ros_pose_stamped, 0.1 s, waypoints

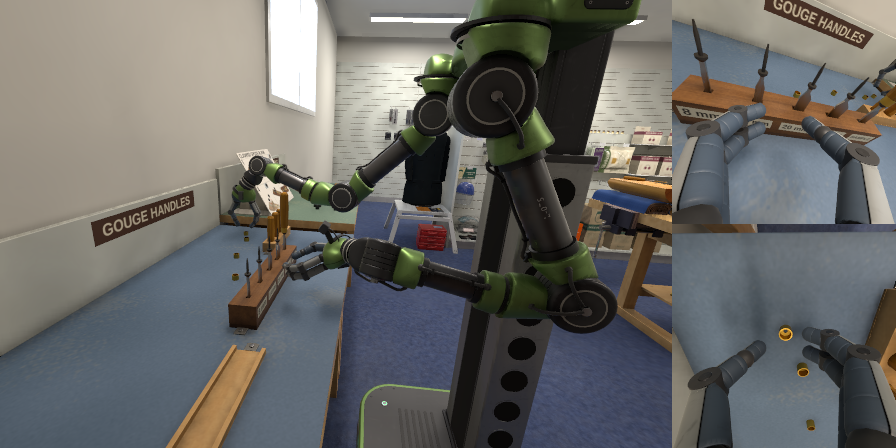R 733 -358 830, 0 0 -100, -100 -8 0, 40, tips 0 -29 145, 12 28 147, -12 28 147. L 433 97 878, 92 -15 -36, -7 -97 22, 39, tips 0 29 146, 12 -28 146, -12 -28 146. Base. Camera 272 802 1185, 8 -96 -28, -99 -10 4
right_pose: {position: {x: 0.7333, y: -0.3582, z: 0.8297}, orientation: {x: 0.736, y: -0.678, z: -0.001, w: 0.000}}
right_gripper: {position: 0.0396}
right_thumb: {thumb_x: 0.0000, thumb_y: -0.0287, thumb_z: 0.1453}
right_index: {index_x: 0.0115, index_y: 0.0281, index_z: 0.1467}
right_middle: {middle_x: -0.0115, middle_y: 0.0278, middle_z: 0.1467}
left_pose: {position: {x: 0.4328, y: 0.0967, z: 0.8785}, orientation: {x: 0.823, y: 0.031, z: 0.555, w: 0.111}}
left_gripper: {position: 0.0394}
left_thumb: {thumb_x: 0.0000, thumb_y: 0.0286, thumb_z: 0.1455}
left_index: {index_x: 0.0115, index_y: -0.0278, index_z: 0.1461}
left_middle: {middle_x: -0.0115, middle_y: -0.0280, middle_z: 0.1463}
base: {forward: 0.0000, left: 0.0000, turn_left: 0.000}

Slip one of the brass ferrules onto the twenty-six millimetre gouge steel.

right_pose: {position: {x: 0.7338, y: -0.3576, z: 0.8292}, orientation: {x: 0.736, y: -0.677, z: -0.001, w: 0.000}}
right_thumb: {thumb_x: 0.0000, thumb_y: -0.0291, thumb_z: 0.1456}
right_index: {index_x: 0.0115, index_y: 0.0276, index_z: 0.1460}
right_middle: {middle_x: -0.0115, middle_y: 0.0281, middle_z: 0.1468}
left_pose: {position: {x: 0.4276, y: 0.0921, z: 0.8770}, orientation: {x: 0.839, y: 0.036, z: 0.529, w: 0.125}}
left_gripper: {position: 0.0393}
left_thumb: {thumb_x: 0.0000, thumb_y: 0.0285, thumb_z: 0.1455}
left_index: {index_x: 0.0115, index_y: -0.0279, index_z: 0.1460}
left_middle: {middle_x: -0.0115, middle_y: -0.0281, middle_z: 0.1462}
base: {forward: 0.0000, left: 0.0001, turn_left: 0.000}
